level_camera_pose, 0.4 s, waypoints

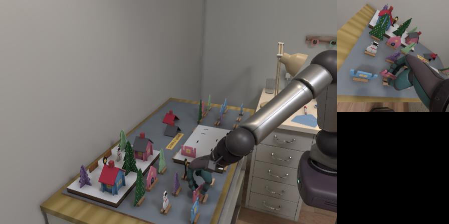R 97 571 705, 0 100 0, -77 0 64, 15, tips 15 32 124, 24 61 125, 6 62 125, -10 40 66, -21 39 60. Base. Camera 631, 0 39 92, 100 0 0
R524643426500600500423500564015t500500500i500500500m500500500r500500500l500500500 B500500500

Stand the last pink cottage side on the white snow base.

R524643426500600500423500564003t500506500i500493500m500494500
